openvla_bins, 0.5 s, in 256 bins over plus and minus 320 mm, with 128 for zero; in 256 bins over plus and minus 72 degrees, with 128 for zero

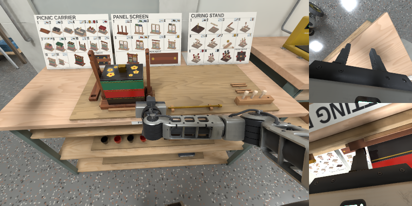R -24 -17 575, -9 -43 90, -99 1 -10, 0. L -566 -1 438, 0 70 72, -64 -55 53, 52. Base. Head -10 46. Camera 447, 0 -69 -72

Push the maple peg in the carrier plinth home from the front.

131 132 121 126 126 130 0 128 128 128 128 128 128 120 128 128 128 128 128
